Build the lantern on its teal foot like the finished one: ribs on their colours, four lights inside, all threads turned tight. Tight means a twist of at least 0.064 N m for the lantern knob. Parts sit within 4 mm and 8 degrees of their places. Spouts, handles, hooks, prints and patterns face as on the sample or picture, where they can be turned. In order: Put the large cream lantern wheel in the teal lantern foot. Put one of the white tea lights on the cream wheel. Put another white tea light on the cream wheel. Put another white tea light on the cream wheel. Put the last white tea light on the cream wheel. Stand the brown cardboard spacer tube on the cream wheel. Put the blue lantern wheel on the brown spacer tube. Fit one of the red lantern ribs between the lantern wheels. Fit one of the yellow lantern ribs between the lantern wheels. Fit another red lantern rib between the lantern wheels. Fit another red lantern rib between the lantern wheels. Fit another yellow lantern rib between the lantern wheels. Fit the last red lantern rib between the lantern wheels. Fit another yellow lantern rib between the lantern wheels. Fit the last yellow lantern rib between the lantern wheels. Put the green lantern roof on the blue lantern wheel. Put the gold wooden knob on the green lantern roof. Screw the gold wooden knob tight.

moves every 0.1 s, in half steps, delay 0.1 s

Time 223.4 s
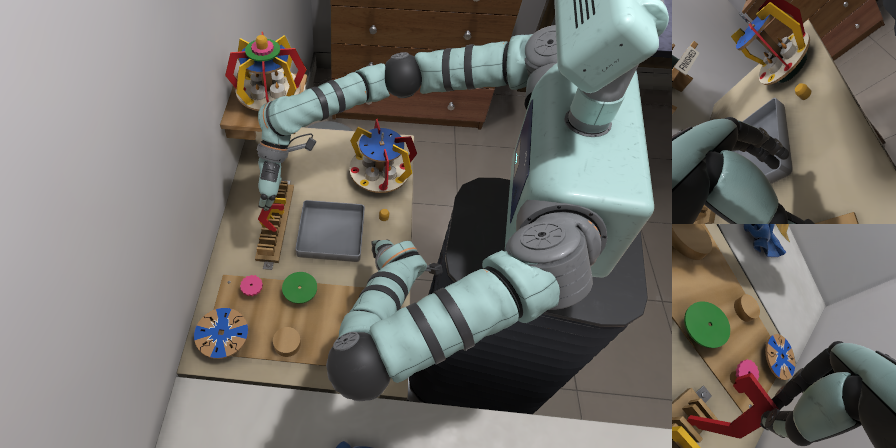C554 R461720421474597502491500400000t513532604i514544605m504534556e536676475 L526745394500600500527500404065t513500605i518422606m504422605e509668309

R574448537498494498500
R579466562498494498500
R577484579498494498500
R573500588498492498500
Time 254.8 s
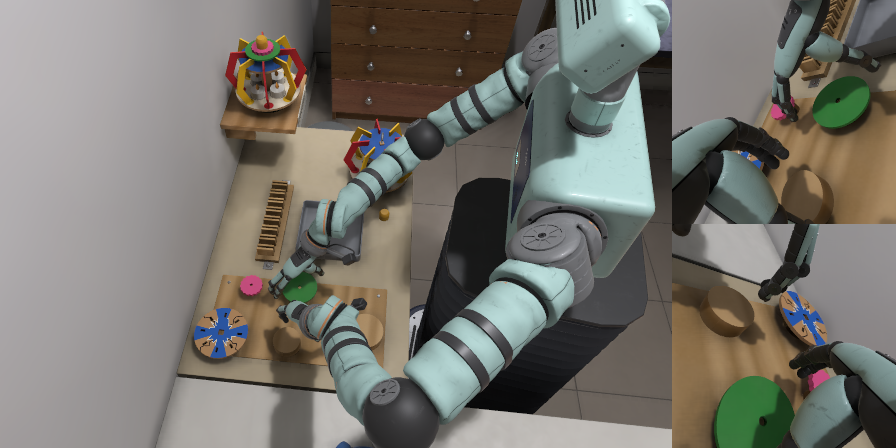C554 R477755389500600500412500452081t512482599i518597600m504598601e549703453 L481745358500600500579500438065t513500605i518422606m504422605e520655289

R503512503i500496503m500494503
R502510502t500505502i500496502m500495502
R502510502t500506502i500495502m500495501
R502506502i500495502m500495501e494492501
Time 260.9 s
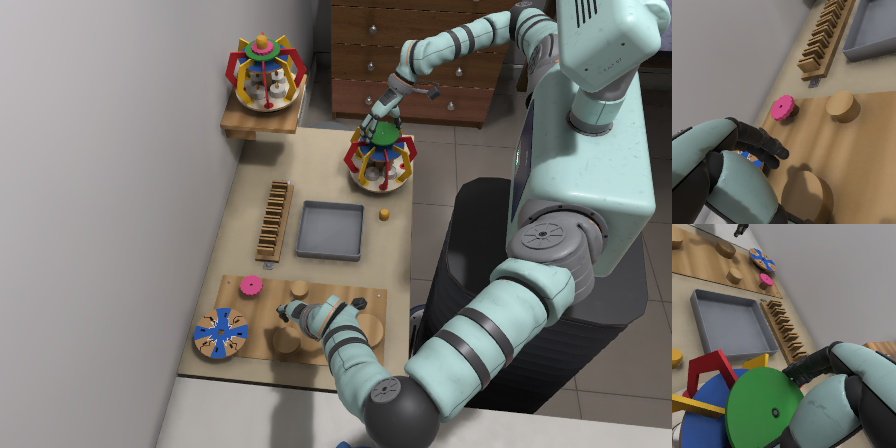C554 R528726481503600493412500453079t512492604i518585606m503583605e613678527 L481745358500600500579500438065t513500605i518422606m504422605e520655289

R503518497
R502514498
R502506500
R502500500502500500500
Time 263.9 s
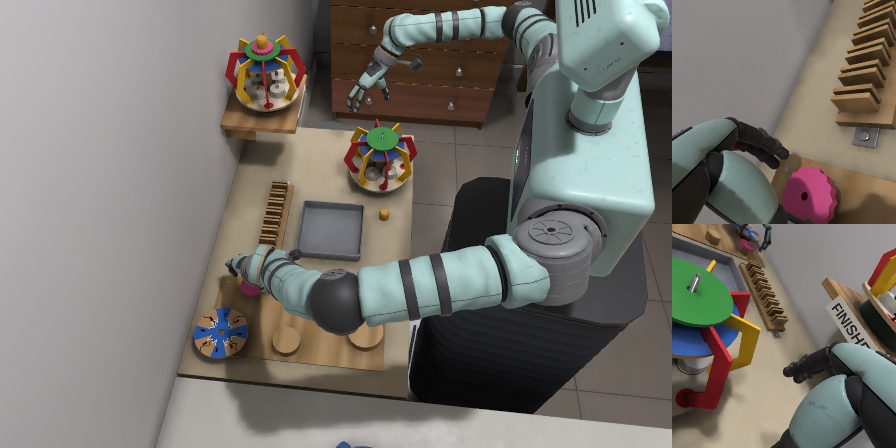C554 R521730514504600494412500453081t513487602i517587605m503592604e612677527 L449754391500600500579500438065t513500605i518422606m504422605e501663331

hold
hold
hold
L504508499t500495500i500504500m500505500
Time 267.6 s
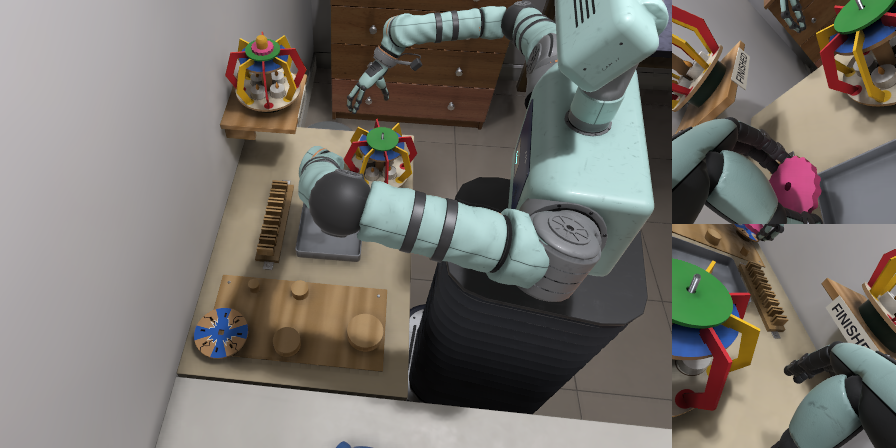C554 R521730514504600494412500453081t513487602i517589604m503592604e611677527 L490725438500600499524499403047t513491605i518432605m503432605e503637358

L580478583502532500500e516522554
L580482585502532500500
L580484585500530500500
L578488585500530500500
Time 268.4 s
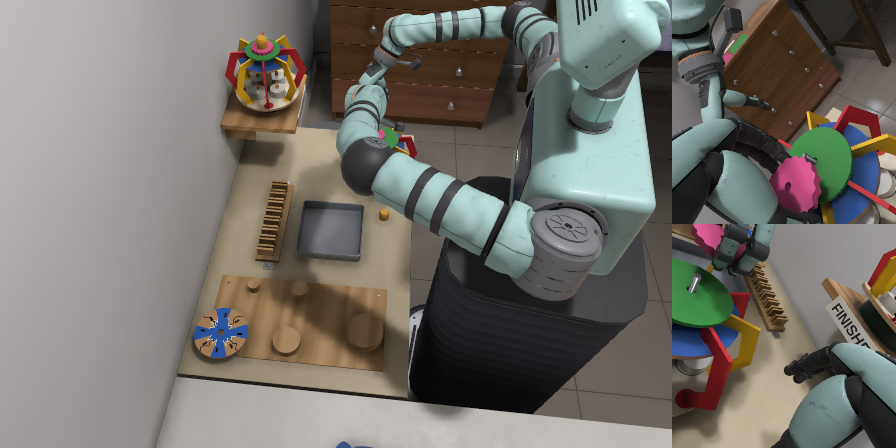C554 R521730514504600494412500453081t513487602i517589604m503592604e611677527 L524720476500600499478499403047t513491605i518432605m503432605e514651386

L518504515502506502500
L507500503
hold
hold
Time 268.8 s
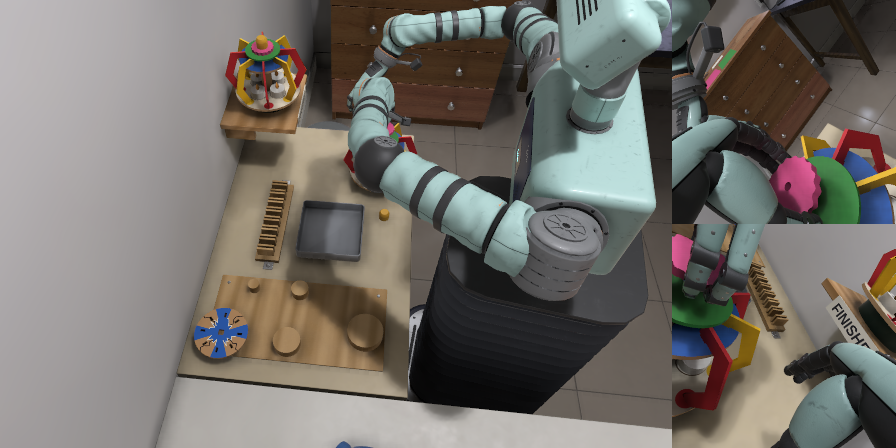C554 R521730514504600494412500453081t513487602i517589604m503592604e611677527 L529722482500600500471500404047t513491605i518432605m503432605e518656390

L502498498502500500500
L499502496503500497500
L499506494503500497500
L499508494503500497500
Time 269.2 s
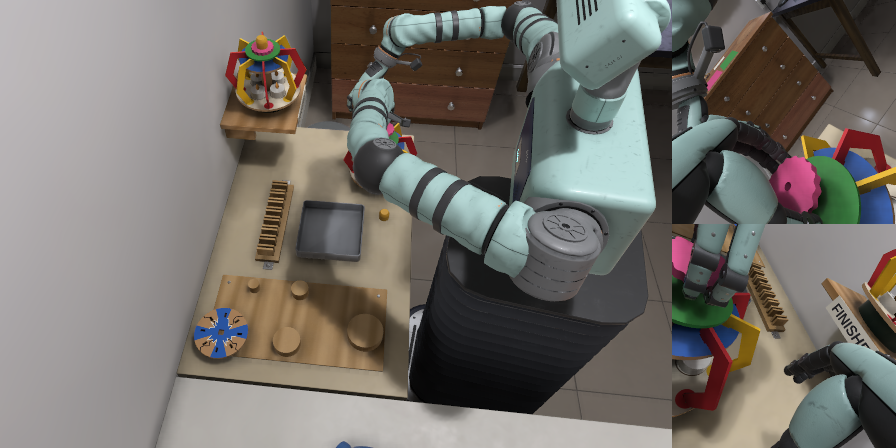C554 R521730514503600494412500453081t513487602i517589604m503592604e611677527 L529723482501600501471501404047t513491605i518432605m503432605e518657390

L499510496503500497500
L499508496
L502504498
hold
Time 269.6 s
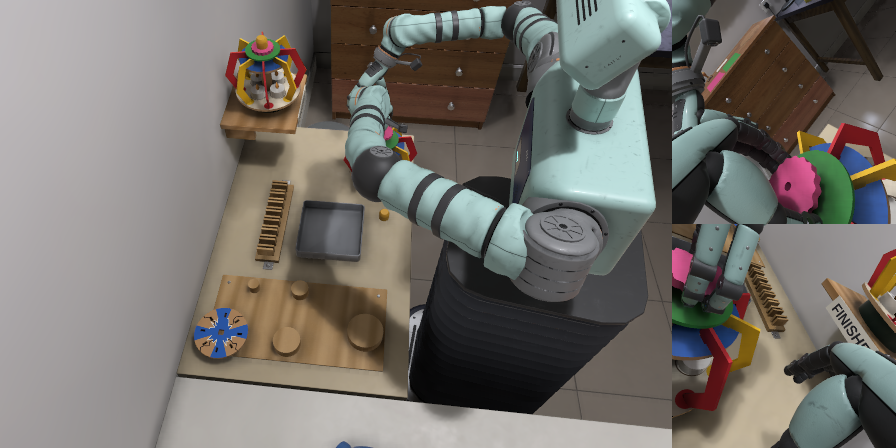C554 R521730513504600494412500453081t513487602i517589604m503592604e611677527 L528725481503600503471504404047t513491605i518432605m503432605e518660389

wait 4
L501496496
hold
hold
L502500498
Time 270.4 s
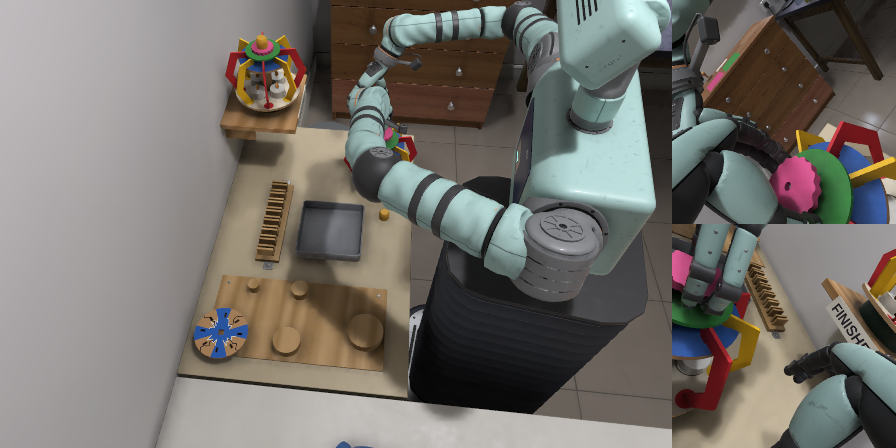C554 R521730514504600494412500453081t513487602i517589604m503592604e611677527 L528726481503600503471503404047t513491605i518432605m503432605e518660389

L503504497500502500500
L503506497e506502507
L503504497e504500507
Le503504503
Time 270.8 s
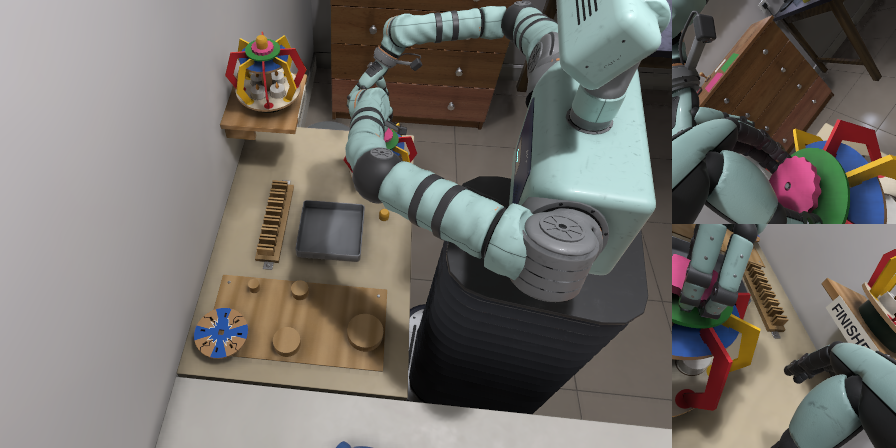C554 R521730514504600494412500453081t513487602i517589604m503592604e611677527 L528727481503600503471503404047t513491605i518432605m503432605e518661389

Lt500499500
hold
hold
hold
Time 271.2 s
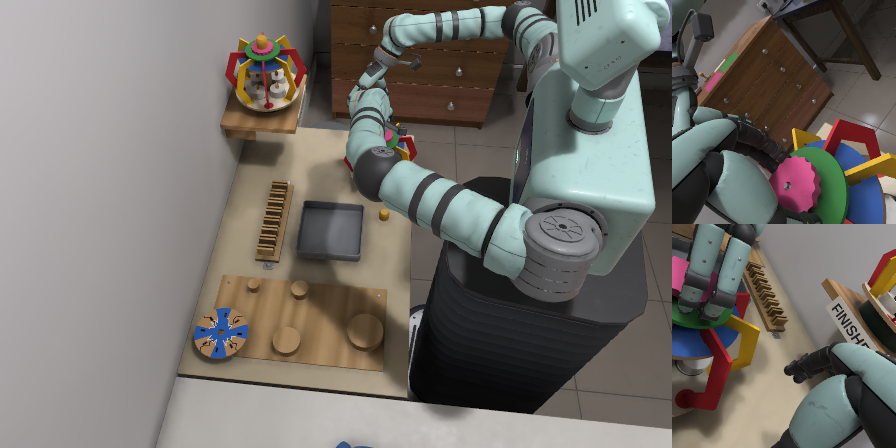C554 R521730514503600494412500453081t513487602i517589604m503592604e611677527 L528727481503600503471503404046t513491605i518432605m503432605e518661389

hold
Rt500501501i500501500m500499500
hold
Rt500502501i500499500m500498501
Ri500499500
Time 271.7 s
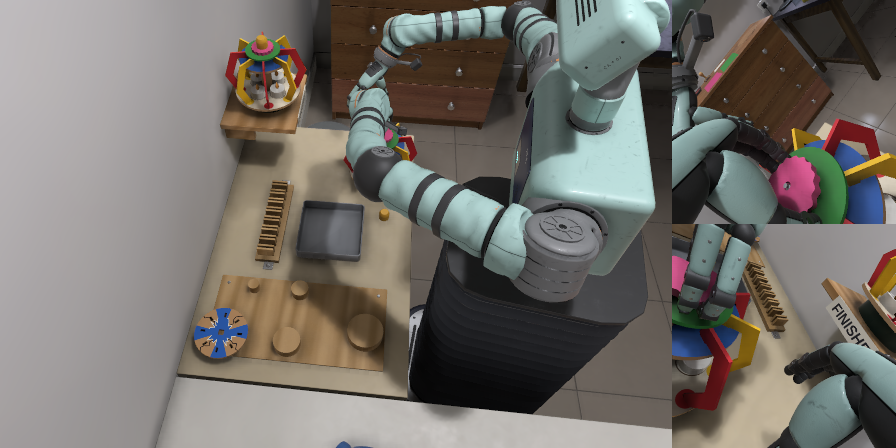C554 R521730514503600494412500453081t513487603i517590604m503591604e611677527 L528727481503600503471503404046t513490605i518432605m503432605e518661389

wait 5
Rt500508501i500492501m500496500
Rt500514501i500486501m500491500 L502496498t500501500i500498500m500498500
Rt500515501i500485501m500488500 Lt500505500i500495500m500494500
Rt500513500i500487500m500488500 Lt500507500i500493500m500493500
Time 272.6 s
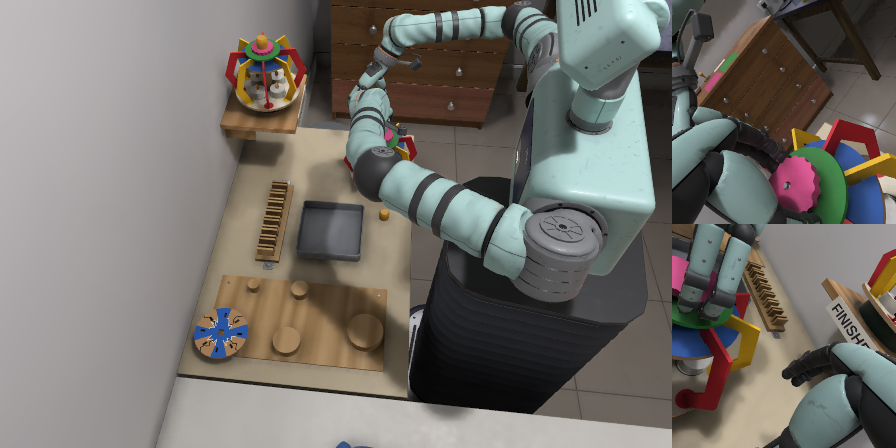C554 R521730514504600494412500453075t513496604i517581605m503586605e611677527 L528727481503600503471503404047t513490605i518431605m503431605e518661389

Rt500513500i500489500m500488500 L501490496m500494500
Rt500506500i500495500m500488500 L501484496
Rt500505500i500496500m500495500 L497472495
Rm500495500 L489462488
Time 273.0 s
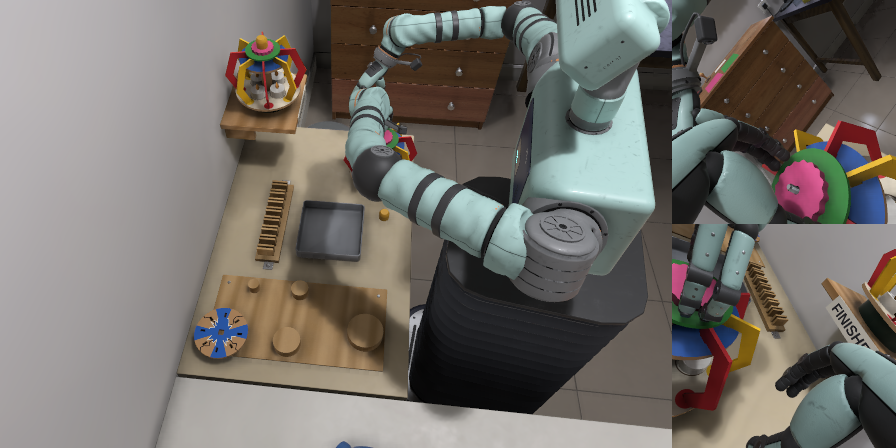C554 R521730514503600494412500453045t513511604i517567605m504570605e611677527 L528726481503600503471503404060t513497605i518425605m503424605e518660389

Rt500503500m500499500 L470458474
R501494496t500503500i500497500m500499500 L448458458
R499482486500502502500t500501500i500499500m500499500 L428466442
R496468472500504502500t500503500i500497500m500498500 L415476431
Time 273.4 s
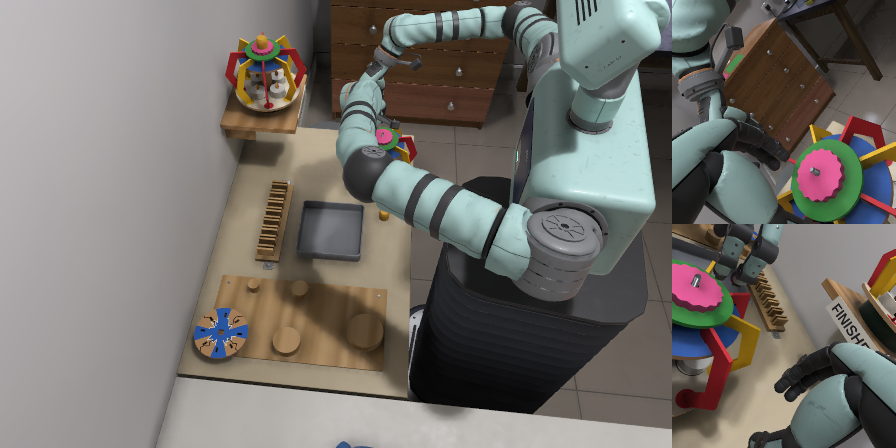C554 R521730513503600494412500453039t513514604i517565605m504567605e611677527 L521718476503600503471503404061t513497605i518424605m503424605e513655383

R495452448502508500500t500499500i500501500 L410486428e469504441
R492444424502510500500 L408492428
R491456404502512502500 L413496431
R492474389502512502500e469512497 L420498436
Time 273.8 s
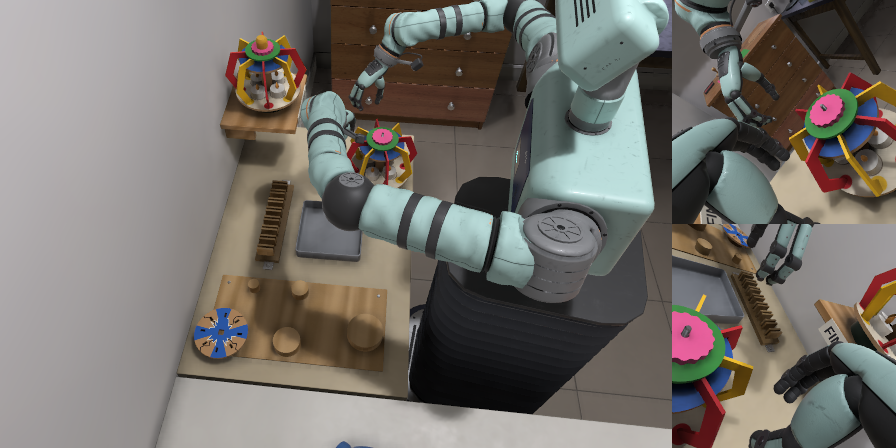C554 R520722505503600495410500457037t513515604i517563605m504565605e610672528 L504715463503600503471504404061t513497605i518424605m503424605e505656369

R495494382500512500500e459540489 L440498452
R497512382500514500500e451558480 L463498469
R499528385500514502500 L482498485
R502540389500514502500
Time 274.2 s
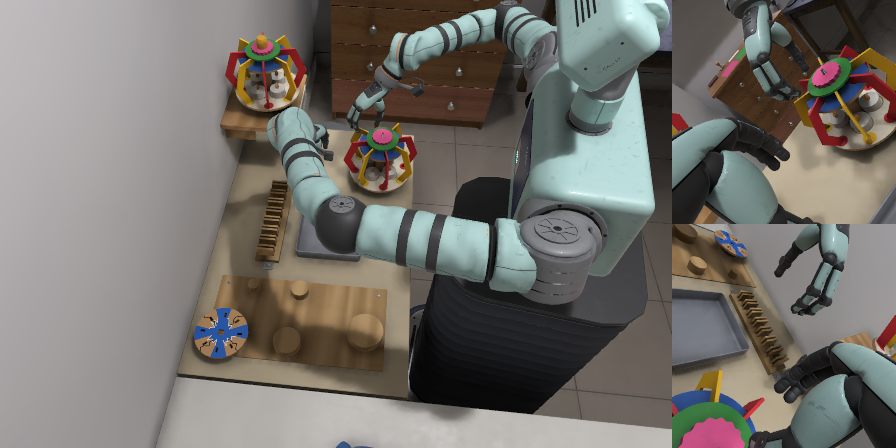C554 R518720478502600497406501467039t513514604i517565605m504565605e602679526 L488715451503600503471504405061t513497605i518424605m503424605e503659361

R509552394502514502500
R515562402502512502500
R523574417502512500500
R531586434502514500500
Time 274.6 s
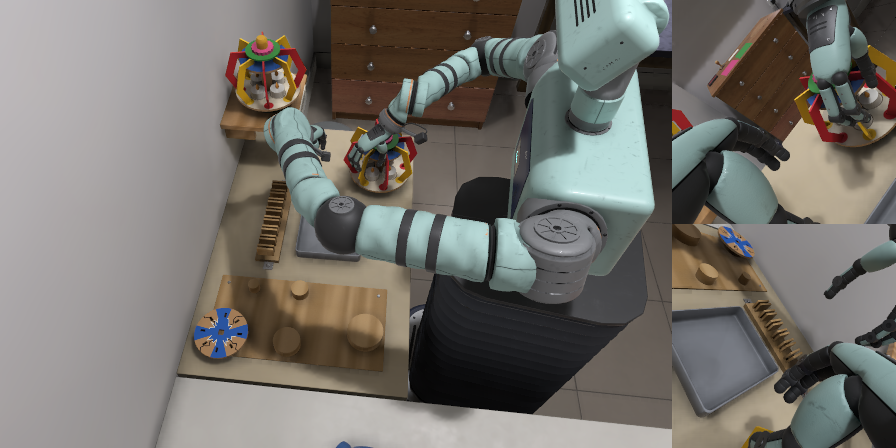C554 R519732455500600498403500477039t513514604i517565605m504565605e593697515 L487715451503600503471503404061t513497605i518424605m503424605e503658361

R538590457502514502500
R542586478502512502500
R536566494502508502500
R525542503 L502498498
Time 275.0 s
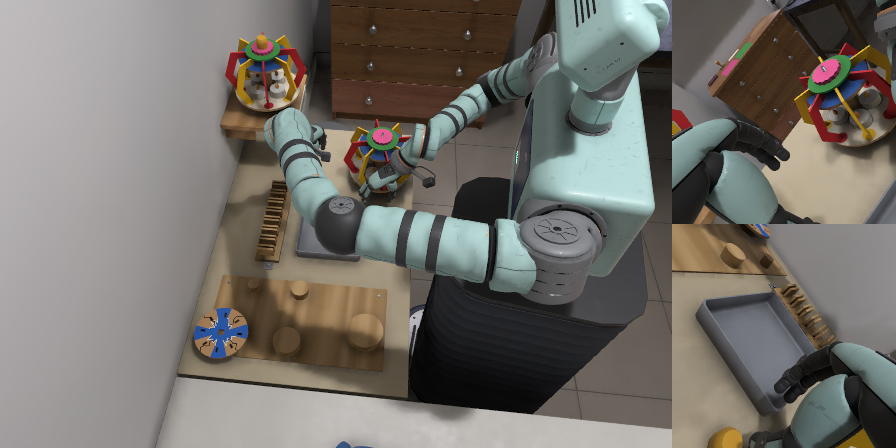C554 R527751445500600500401500487039t513514604i517565605m504565605e600711504 L487715451503600503471503404061t513497605i518424605m503424605e503658361

R513518503500502500500
R504504501
hold
hold
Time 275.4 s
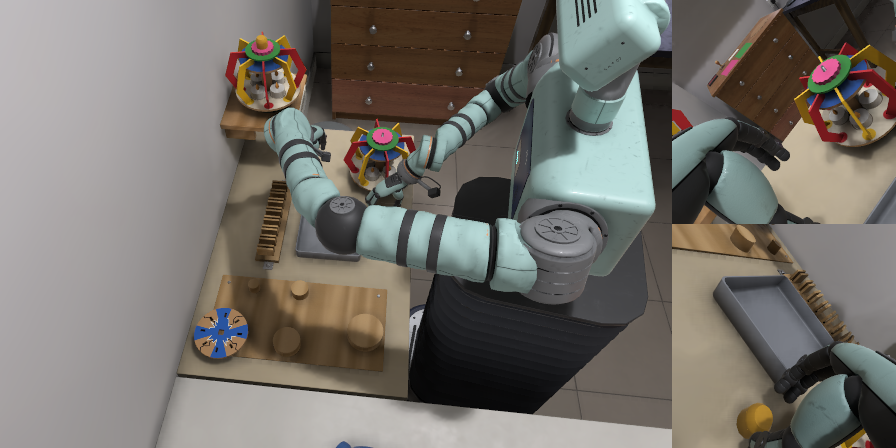C554 R530757446500600500401500489039t513514604i517565605m504565605e605712503 L487715451503600503471503404061t513497605i518424605m503424605e503659362

R500512498t500503500i500498500m500497500
R500526500t500505500i500495500m500495500
R500526500m500495500
R500520500500502500500t500504500i500496500m500495500
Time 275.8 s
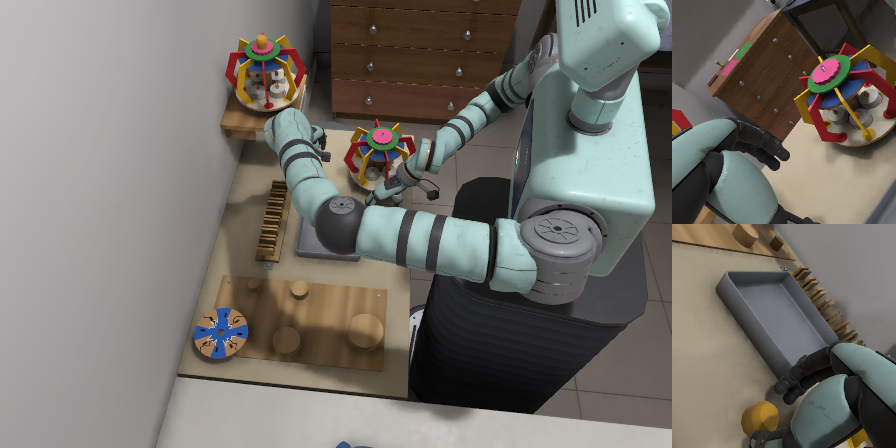C554 R530761446500600500401500489034t513516604i517563605m504562605e605713502 L487715451503600503471503404061t513497605i518424605m503424605e503659361

R502510498t500504500i500496500m500495500
Rt500504500i500496500m500495500
R502498500t500504500i500496500m500495500
Rt500499500i501500500m500495500
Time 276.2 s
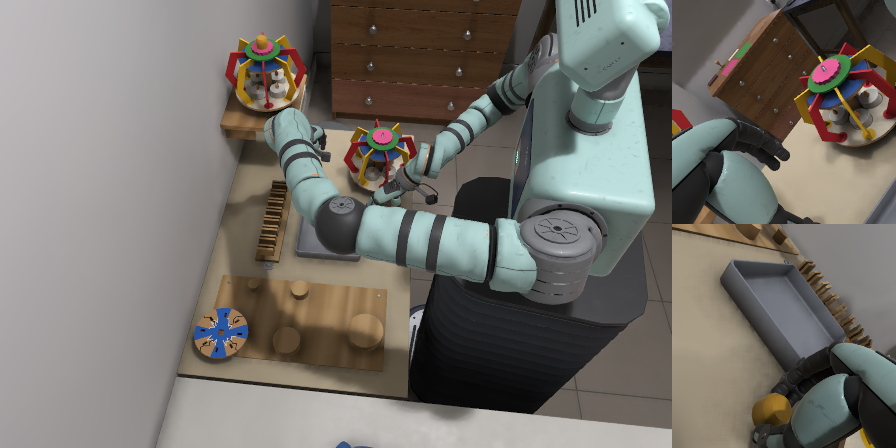C554 R530764446500600500401500490024t513520605i517558605m504556605e606714501 L487715451503600503471503404061t513497605i518424605m503424605e503659362

R502496498t500502500i500499500m500499500
R502486498500496500500t500507498i500497499m500499499
R500472498500490500500t500510498i500495499
R498446498500476500500t500507498i500496499
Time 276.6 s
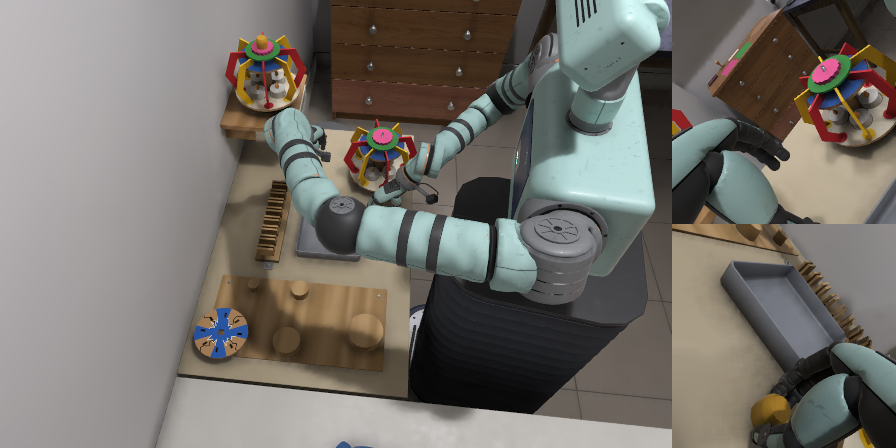C554 R530763446500600500401500488023t513520605i518557605m504555606e605713502 L487715451503600503471503404061t513497605i518424605m503424605e503659362

R498422498500458500500t500507499i500495499m500497499
R495406503500444500500t501508499
R492396510500434500500t501509498i500494498
R490396521500430500500t501510497i499493498
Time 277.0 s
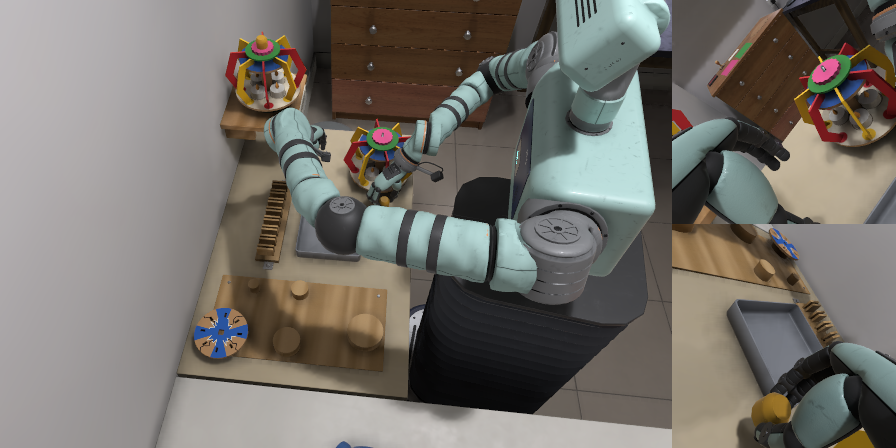C554 R529748447500600500408500461022t513521605i518557605m503555605e598701513 L487715451503600503471503404061t513497605i518424605m503424605e503659362

R488398531500428498500m500497498
R488406548500428498500
R487416562500430500500t501510498m500497499
R492436577500432500500
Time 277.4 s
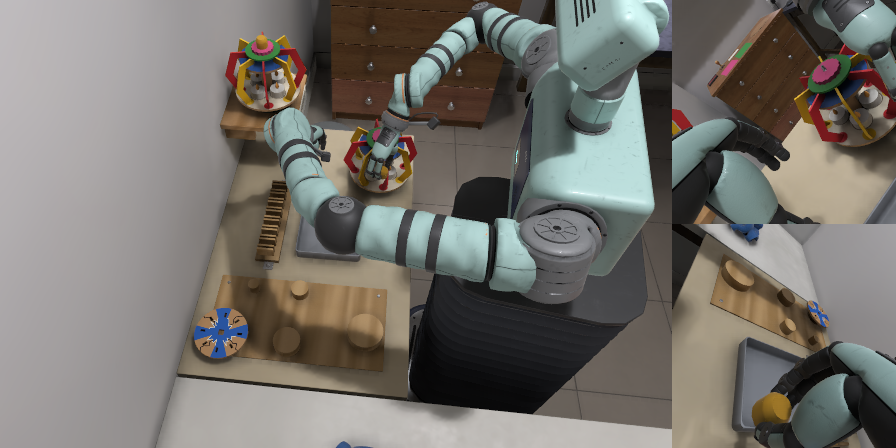C554 R526727454500600501441501419021t513522604i517556605m503554605e589673526 L487715451503600503471503404061t513497605i518424605m503424605e503659361

R499454588498432498500
R507478587498434498500
R513498579498440500500
R514508554500458500500
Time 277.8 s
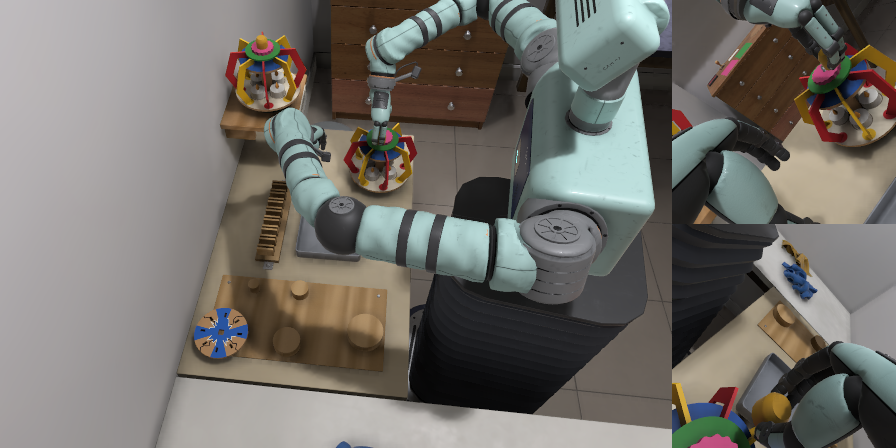C554 R526718473500600500488500401021t513522604i517556605m503554605e590663528 L487715451503600503471503404061t513497605i518424605m503424605e503659361

R513510530500476500500
R509506512502488500500
hold
hold
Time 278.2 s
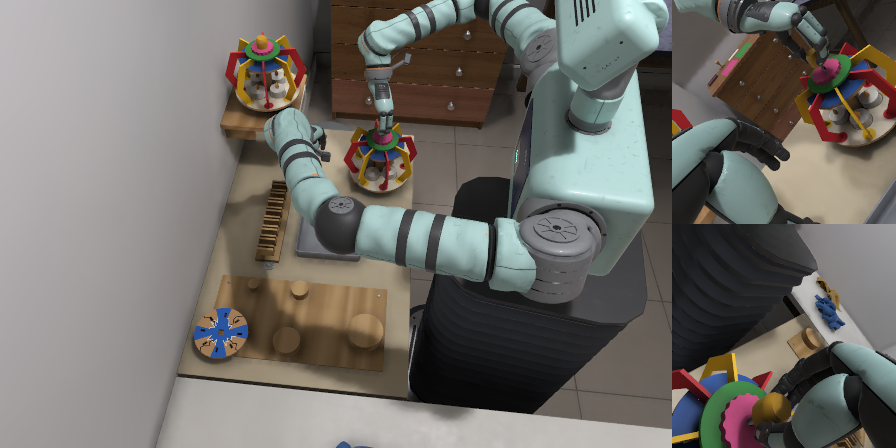C554 R528720481500600499510499401021t513522604i517556605m503554605e590663528 L487715451503600503471503404061t513497605i518424605m503424605e503659361

hold
R500500498500500498500
R500504500501500496500
R500506500501500496500
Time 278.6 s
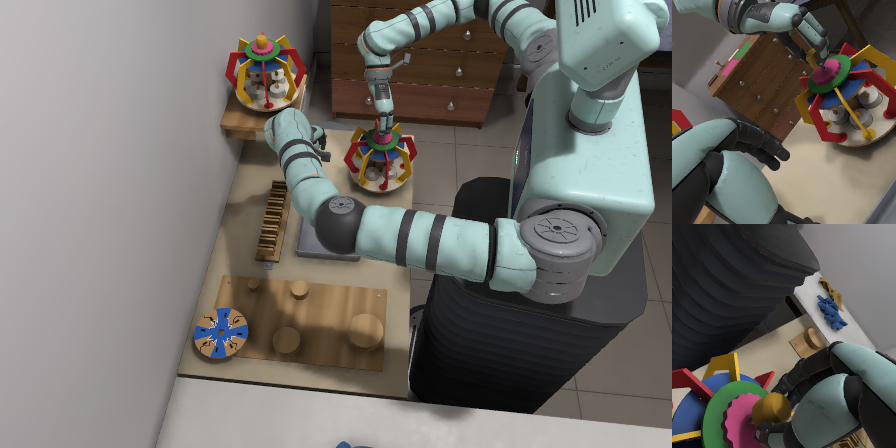C554 R528720481500600500511500401021t513522604i517556605m503554605e590663528 L487715451503600503471503404061t513497605i518424605m503424605e503659361

R500508498501500496500
R502508498
R502508498
R502506498
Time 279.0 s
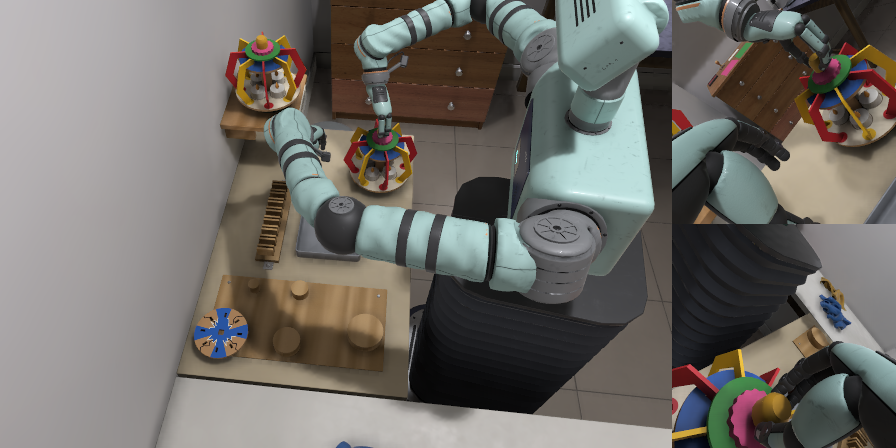C554 R528722482504600500511500401021t513522604i517556605m503554605e588665528 L487715451503600503471503404061t513497605i518424605m503424605e503659361

R502502498
hold
hold
R502500500501510504500t500511497i500492498
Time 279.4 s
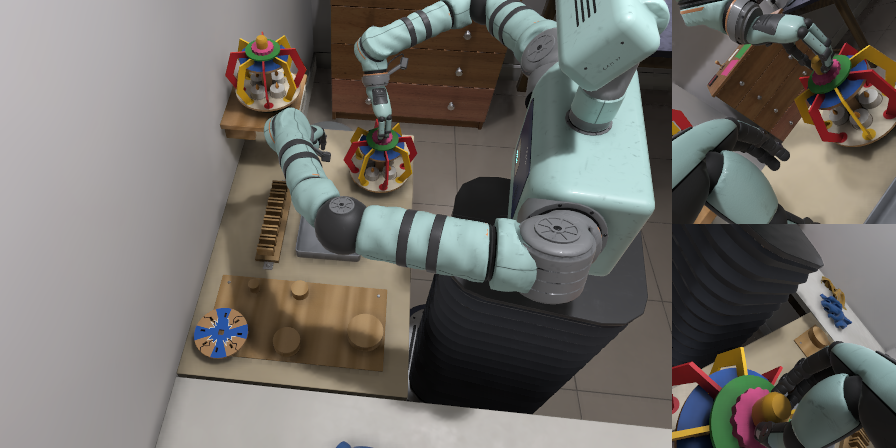C554 R528724481503600500511500401021t513522604i517557605m503554605e588666527 L487715451503600503471503404061t513497605i518424605m503424605e503659361

R504500499499524506500
R504502499501554506500
R502502500500582502500t501511497
R502502500500594500500
